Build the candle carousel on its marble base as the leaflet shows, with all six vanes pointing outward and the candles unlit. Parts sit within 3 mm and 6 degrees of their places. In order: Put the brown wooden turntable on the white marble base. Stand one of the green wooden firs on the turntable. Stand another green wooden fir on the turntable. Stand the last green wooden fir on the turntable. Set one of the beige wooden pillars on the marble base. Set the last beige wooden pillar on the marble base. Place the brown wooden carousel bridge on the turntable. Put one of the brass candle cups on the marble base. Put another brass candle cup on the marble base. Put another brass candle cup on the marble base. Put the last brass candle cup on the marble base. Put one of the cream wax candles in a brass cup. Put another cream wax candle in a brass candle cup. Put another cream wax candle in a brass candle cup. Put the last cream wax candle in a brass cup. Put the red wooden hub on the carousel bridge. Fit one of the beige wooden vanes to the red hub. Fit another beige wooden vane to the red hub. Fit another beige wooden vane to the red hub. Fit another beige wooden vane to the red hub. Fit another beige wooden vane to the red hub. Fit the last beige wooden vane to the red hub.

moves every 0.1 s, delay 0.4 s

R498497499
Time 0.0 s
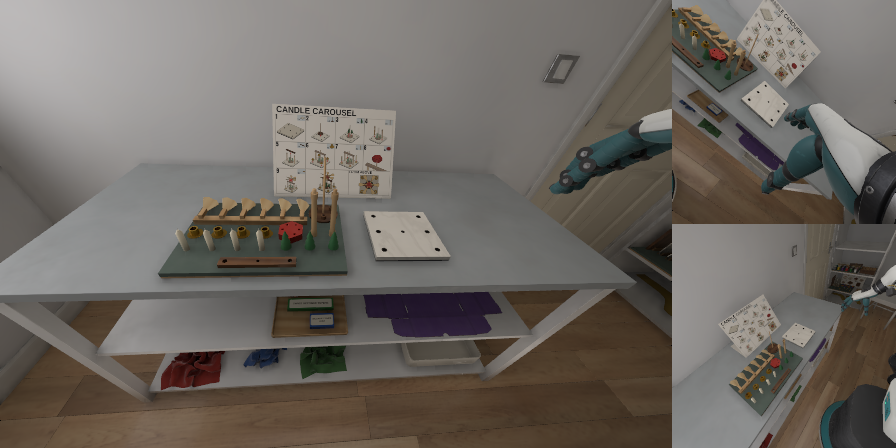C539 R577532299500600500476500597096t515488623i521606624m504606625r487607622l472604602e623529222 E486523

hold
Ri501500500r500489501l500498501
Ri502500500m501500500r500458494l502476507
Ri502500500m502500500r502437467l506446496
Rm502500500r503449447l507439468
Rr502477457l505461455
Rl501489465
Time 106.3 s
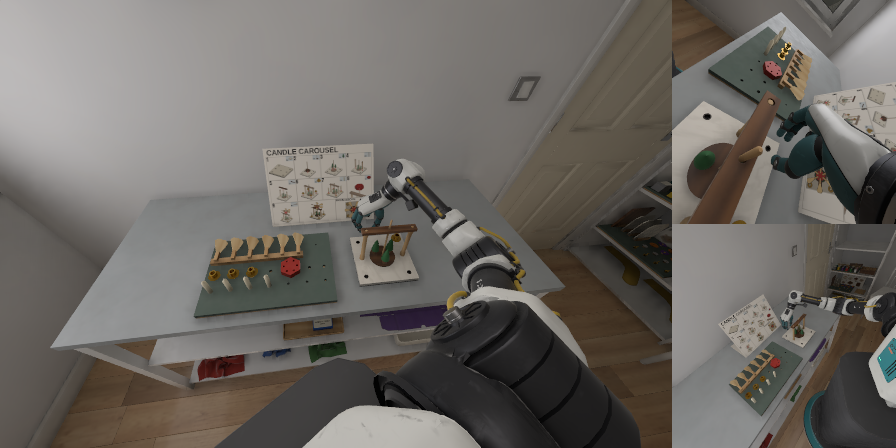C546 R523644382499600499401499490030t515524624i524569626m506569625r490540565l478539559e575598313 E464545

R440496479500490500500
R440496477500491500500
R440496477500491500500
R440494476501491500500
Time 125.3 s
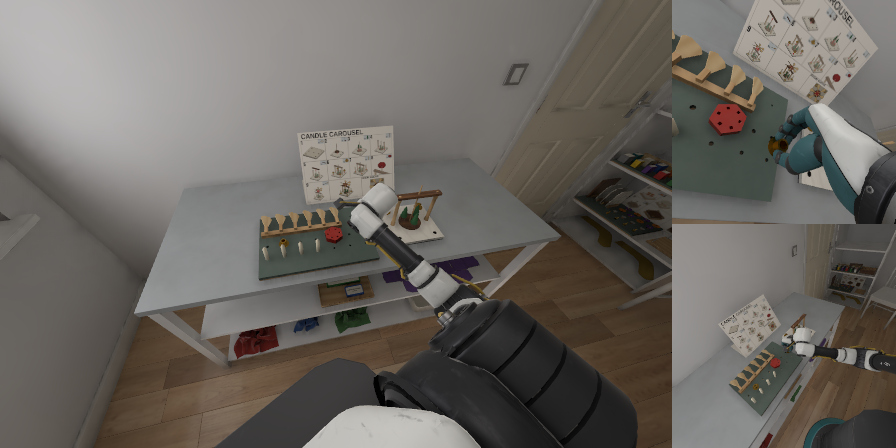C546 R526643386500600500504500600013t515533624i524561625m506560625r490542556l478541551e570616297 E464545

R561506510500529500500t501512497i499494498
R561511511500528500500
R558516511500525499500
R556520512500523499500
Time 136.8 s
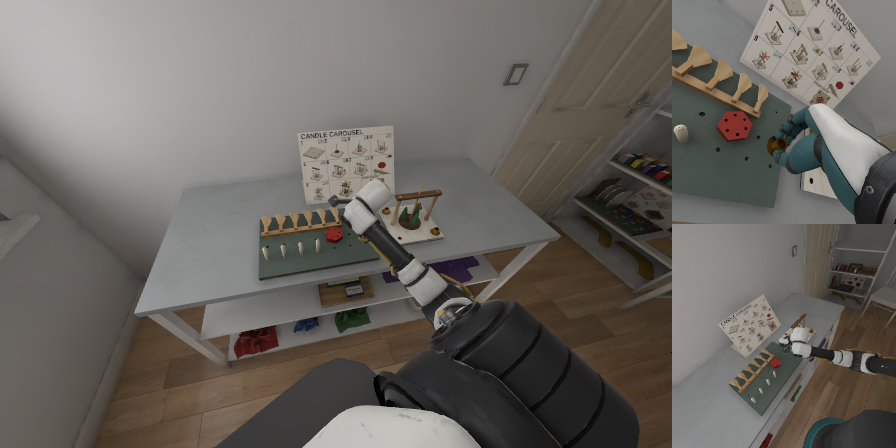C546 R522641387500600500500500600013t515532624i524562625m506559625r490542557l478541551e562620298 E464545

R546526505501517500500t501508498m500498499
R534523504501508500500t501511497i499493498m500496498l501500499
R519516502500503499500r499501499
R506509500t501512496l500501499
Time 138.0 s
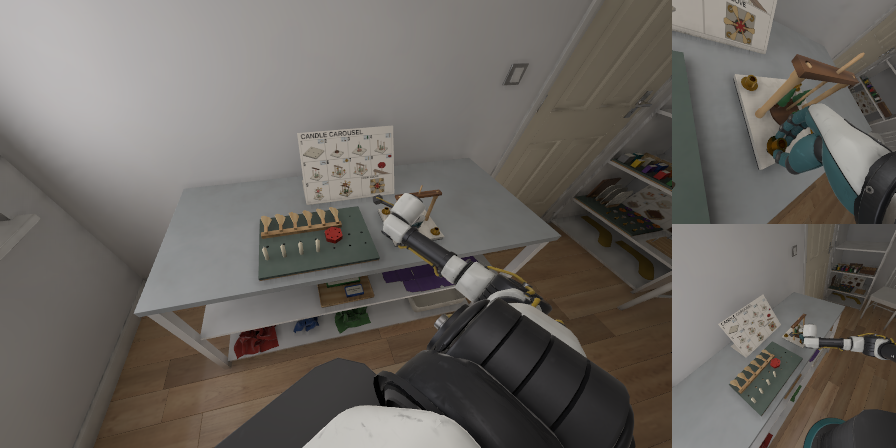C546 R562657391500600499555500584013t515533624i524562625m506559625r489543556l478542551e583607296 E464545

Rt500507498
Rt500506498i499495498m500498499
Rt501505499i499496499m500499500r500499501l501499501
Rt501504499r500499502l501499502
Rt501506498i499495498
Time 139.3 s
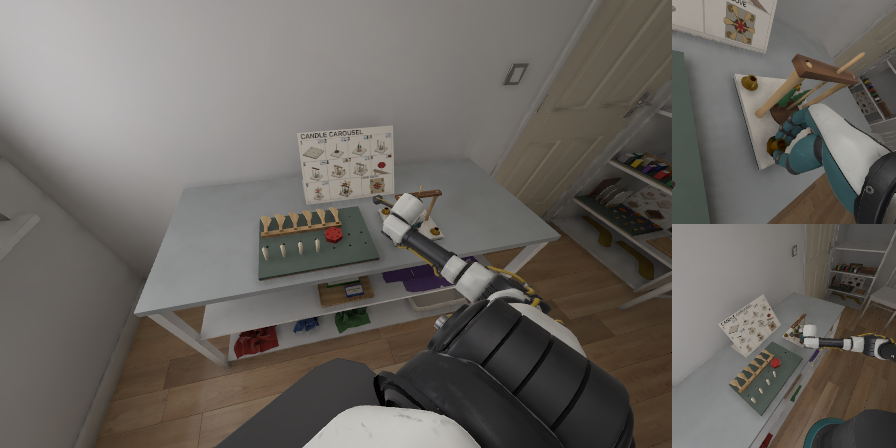C546 R562657391500600499555500584014t514532624i524562625m506559625r490542558l478541553e583607296 E464545

Rt501507498
hold
Rt501506498i499496499r500500501
Ri499495499l501500501
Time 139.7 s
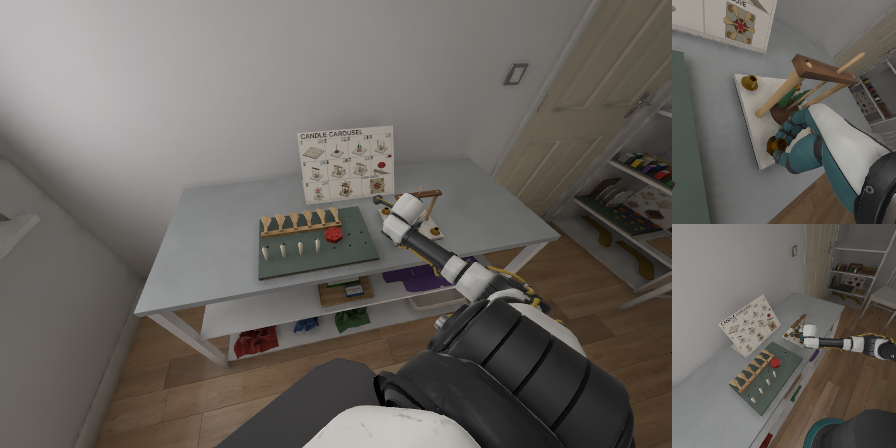C546 R562657391500600499555500584014t514532624i524562625m506560625r490543557l478541552e583607296 E464545

Rt501507498
Rt501508498i499494498m500497499l501500500
R499501499501500500500r500500499
R499504498m500498499l500500499
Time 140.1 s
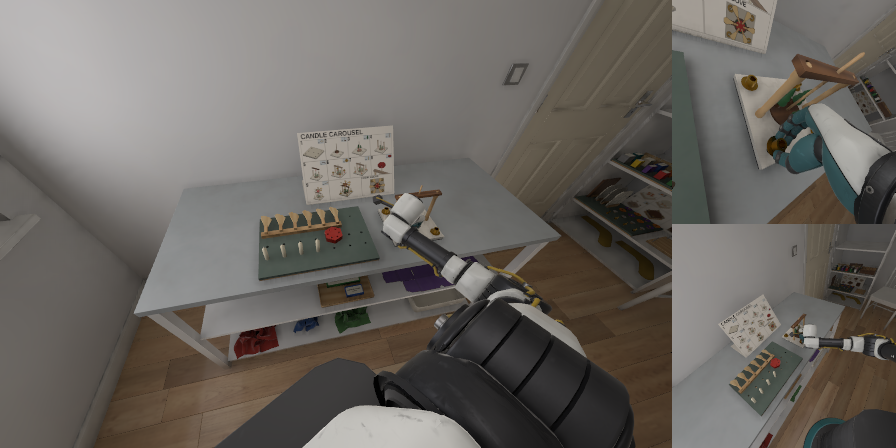C546 R562657391500600499555500584014t514532624i524562625m506560625r490543557l478541552e583607296 E464545

R499505498
R500503499
R500503499
R499503499r500501499l500501499
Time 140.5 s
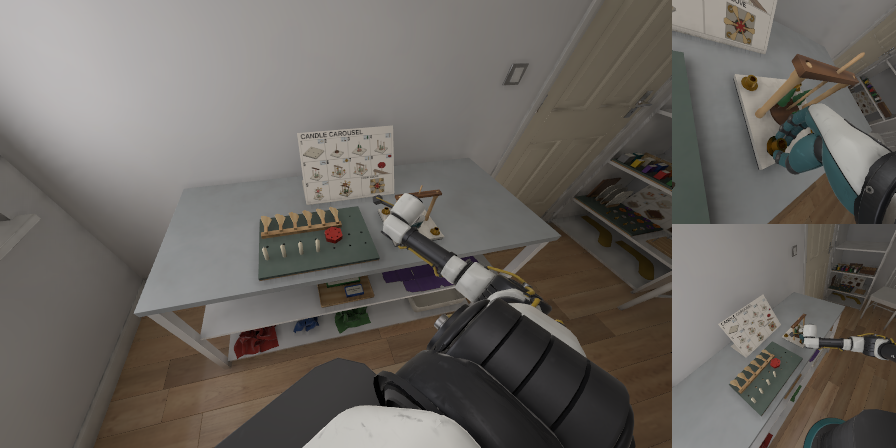C546 R562657391500600500555500584013t514532624i523562625m506559625r490543558l479541552e583607296 E464545

R499504499i499494498m500498499
R499504499
R499503499t502509497
R499502500
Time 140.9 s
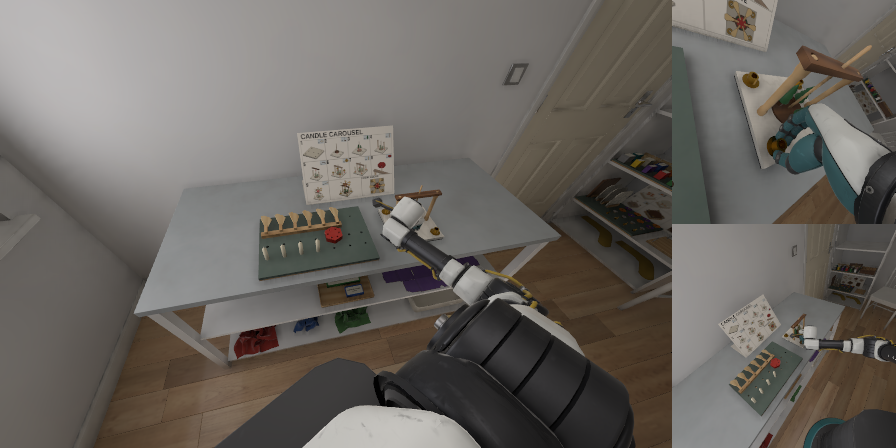C546 R562660391500600500555500584013t514532624i523562625m506559625r490543557l478541552e582609295 E464545

Rt502510497i499493498m500497499
R499499499t502511497i499492498
Rt502512497m500496499
hold
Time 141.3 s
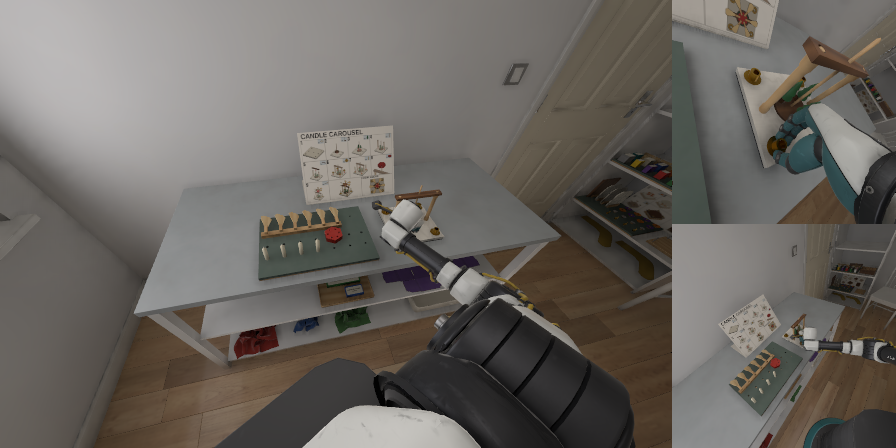C546 R562662391500600500555500584013t515532624i523562625m506559625r490544556l478542551e580610295 E464545

Ri499491497
Rt501510498i499493498m500497499
Rt501508498
R499499500t501507498i499494498m500498499
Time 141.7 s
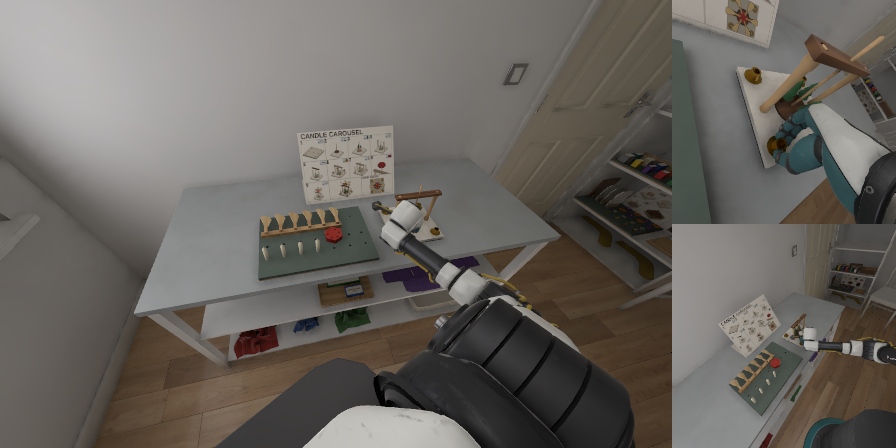C546 R562663391500600500555500584013t515533624i524562625m506559625r490544556l478542551e580611295 E464545

Rt502505499i499495499m500499500
Rt502504499i499496499r500499501l501499501
Ri499497499r500499502l501499502
Rt501504499m500500499r500499503l501499503
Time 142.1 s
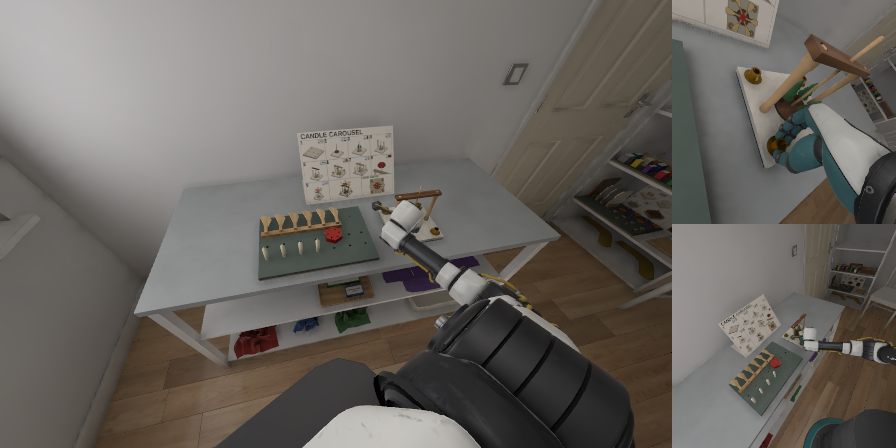C546 R562663391500600500555500584013t515533624i524562625m506559625r490544556l478542551e580611295 E464545

Rt501502500i500498500m500500499r500500501l500500501
R499497499t500501500i501500500m500500501r500501498l500500499
Rt500498500i500502500m500502501r500500498
Rt500496500i500504500m500504500r500500498l500501499
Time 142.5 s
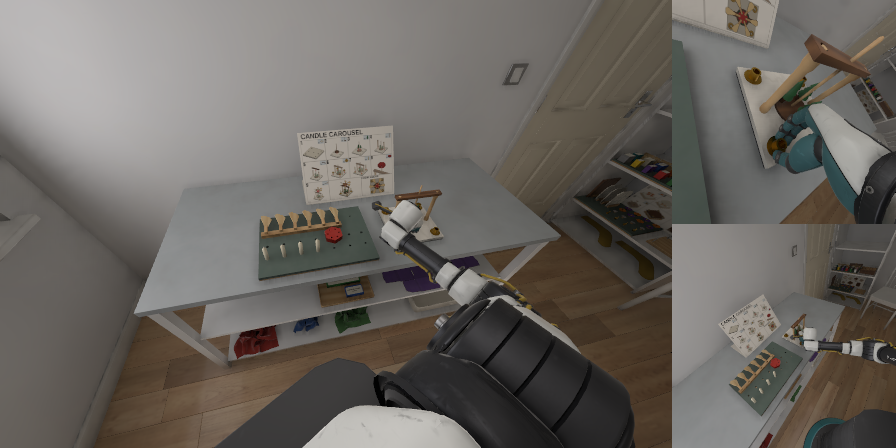C546 R562663391500600500555500584014t515532625i524562625m506560625r490543556l478541551e580611295 E464545

R499493499t500491500i500508500m500509500r500499502l500500501
R499484499t500493500i500505500m500509500r500500504l500500503
R495475499500498500500t500496500m500505500r500499504
R488470497500494500500r500497504l501498505
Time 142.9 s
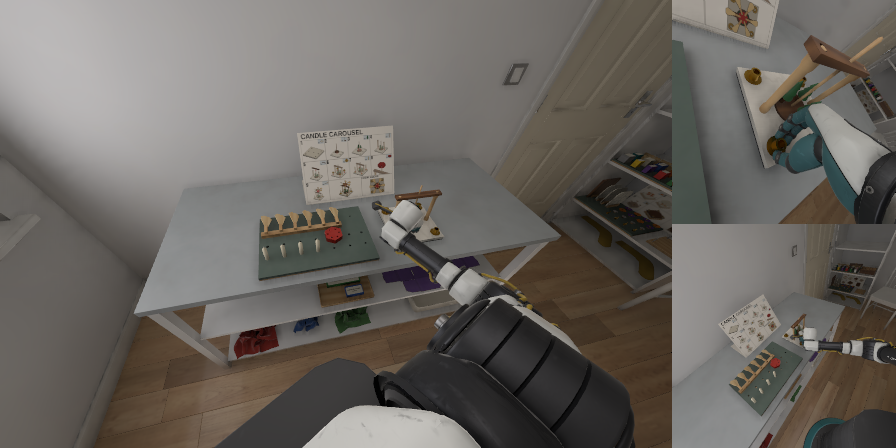C546 R562663391500600500555500584015t515532625i524563626m506561626r490543557l478541552e580611295 E464545

R477466494500487500500t501501500i500499500r500498504l500499503
R464463491500479500500r500498503
R453466489500474500500r500500502l500500502
R446475487500473500500r500500502
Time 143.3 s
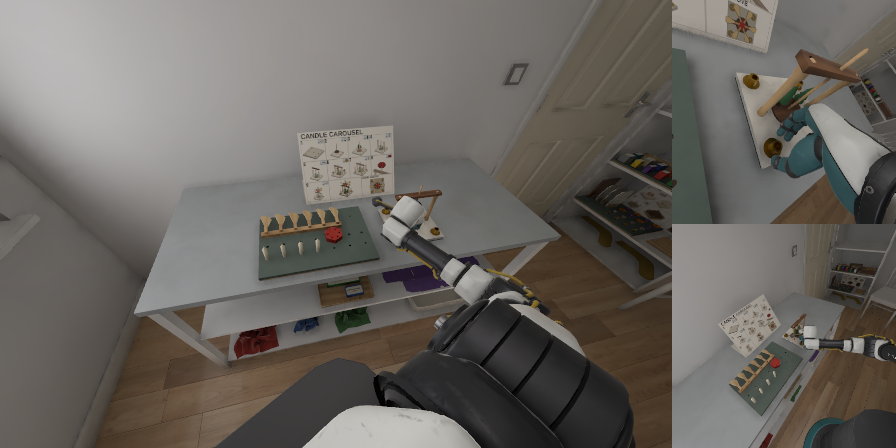C546 R561657391500600500554500584031t514524625i524570626m506570626r490542560l478541554e583607296 E464545

R443483487500473501500r500501502l501499502
R442487488499474501500
R442490488500474500500
R441492488500474500500
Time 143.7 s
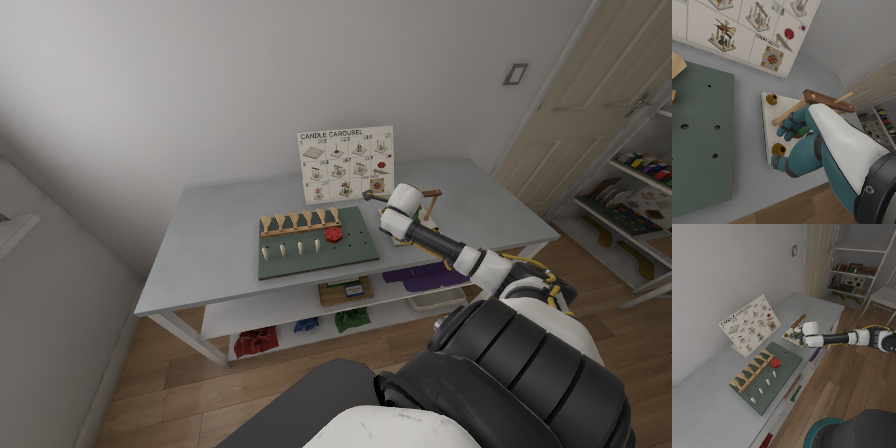C546 R547643387500600501529499596030t515525625i524569626m506570625r490539564l478540557e589598298 E464545

R441493489500475500500
R441494489500475500500
R441496488500475500500
R442497489500475500500
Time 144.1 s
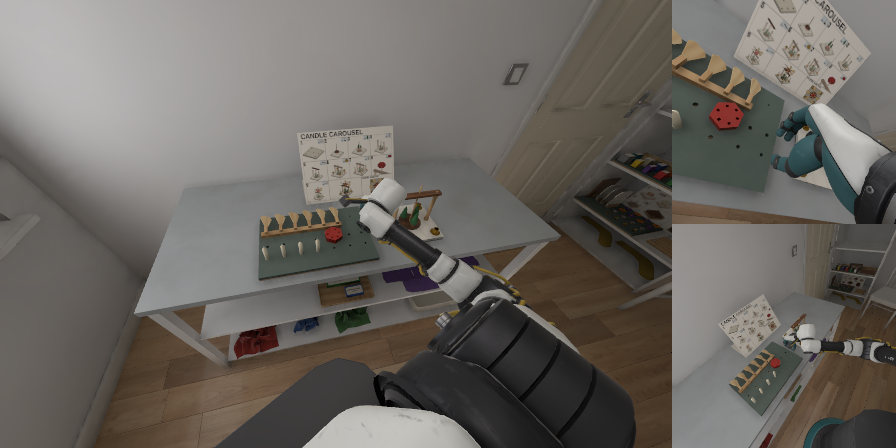C546 R522637382499600500489500599030t515525625i524569626m506570625r490540566l479539559e575613298 E464545

R443501489500473500500
R445508489501471500500
R455515490501474500500
R469520492500480500500
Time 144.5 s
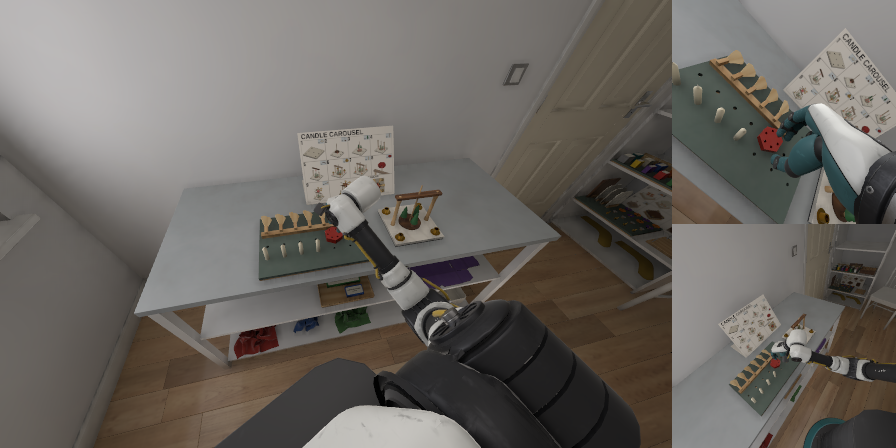C546 R497635377499600500453500588030t515525625i524569626m506570625r490540566l479539559e548625298 E464545

R484519495500488500500
R494512498
R500506499
R500502499
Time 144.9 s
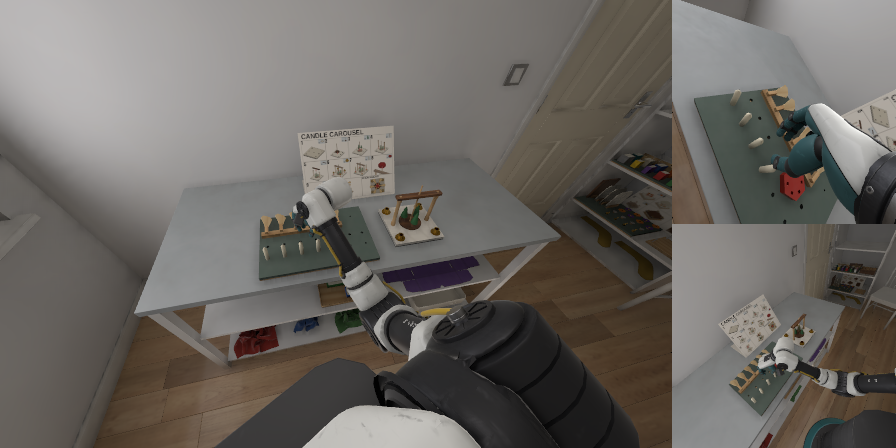C546 R474639373500600500422500563030t515525625i524569626m506570625r490540566l479539559e527627297 E464545

R500500499
hold
hold
hold
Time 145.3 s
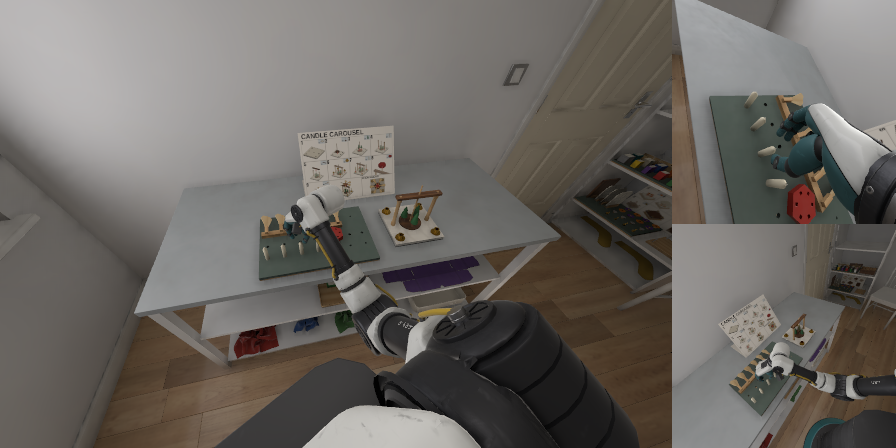C546 R470645372500600500416500554030t515525625i524569626m506570625r490540566l479539559e524627295 E464545

R500498498
R501498498
hold
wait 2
R501509498t500504499i500498499m500498499
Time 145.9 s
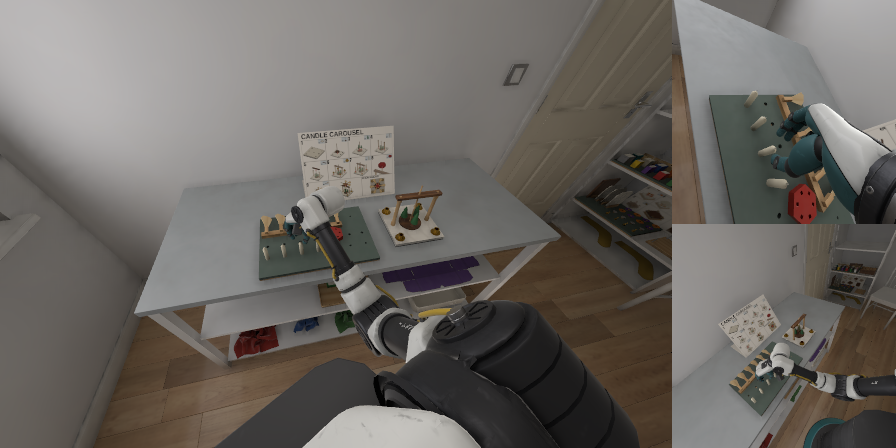C546 R470646372500600500416500555030t515525625i524569626m506570625r490540566l479539559e524627295 E464545

R501520499t500509498i499496499m500496499r500500499l500500499
R501523499t500504499i500499500m500499500r499500500l501500500
R500519499t500506499i499498500m500498500r500500499l500500499
R499511498t500497501i500502501m500501501r500500501l500500501
Rt500502500i500499500m500498500r500500499l500500499
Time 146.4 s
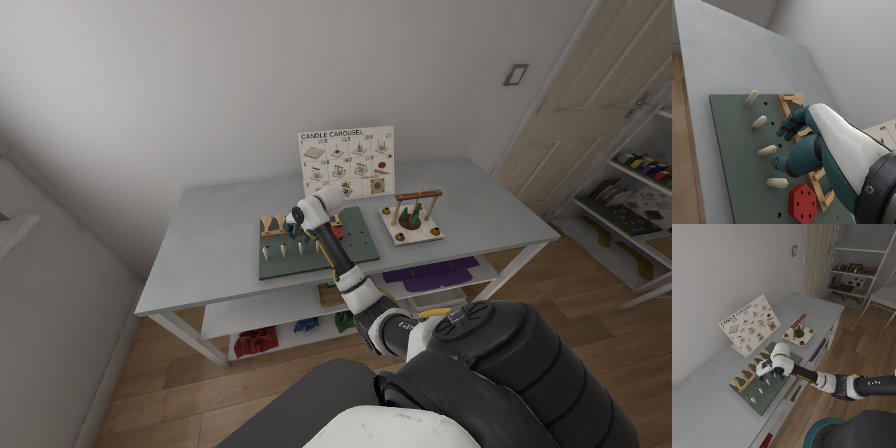C546 R470646372500600500416500555030t515525625i524569625m506570625r490540566l479539559e525628295 E464545

R500498499t500496501m500499500r500500501l500500501
Ri500499500m500499500
Rt500503500i500496500m500495500
R500499499t500504500i500496500
